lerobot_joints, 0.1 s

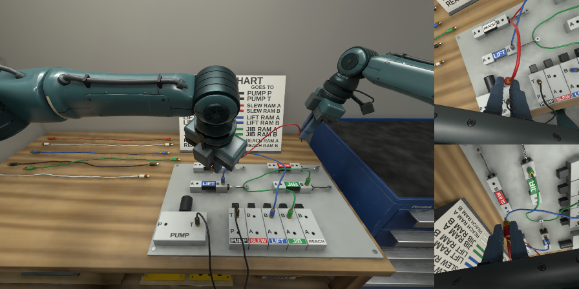R joints 104 42 -99 67 111 -81 -56, 592 -255 1063, 13 28 -95, -98 18 -8, 11. L joints 106 17 -91 106 83 -90 53, 447 7 1066, 39 3 -92, -54 -80 -25, 11. Torso joints 401. Base. Head 0 34. Camera 118 0 1347, 83 0 -56, 0 -100 0
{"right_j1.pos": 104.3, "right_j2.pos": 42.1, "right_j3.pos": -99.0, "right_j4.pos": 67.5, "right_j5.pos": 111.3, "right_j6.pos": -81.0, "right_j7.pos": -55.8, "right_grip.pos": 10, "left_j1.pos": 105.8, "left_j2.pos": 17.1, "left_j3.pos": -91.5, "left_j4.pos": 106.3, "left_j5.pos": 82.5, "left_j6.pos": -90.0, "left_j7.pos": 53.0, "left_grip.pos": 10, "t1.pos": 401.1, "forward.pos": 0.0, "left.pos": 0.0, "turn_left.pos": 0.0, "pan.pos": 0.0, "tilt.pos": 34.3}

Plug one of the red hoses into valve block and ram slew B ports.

{"right_j1.pos": 100.1, "right_j2.pos": 44.6, "right_j3.pos": -96.4, "right_j4.pos": 64.4, "right_j5.pos": 115.2, "right_j6.pos": -78.3, "right_j7.pos": -60.2, "right_grip.pos": 0, "left_j1.pos": 103.6, "left_j2.pos": 14.0, "left_j3.pos": -91.3, "left_j4.pos": 110.1, "left_j5.pos": 76.5, "left_j6.pos": -87.6, "left_j7.pos": 67.8, "left_grip.pos": 0, "t1.pos": 401.6, "forward.pos": 0.1, "left.pos": 0.2, "turn_left.pos": 0.0, "pan.pos": 0.0, "tilt.pos": 34.3}
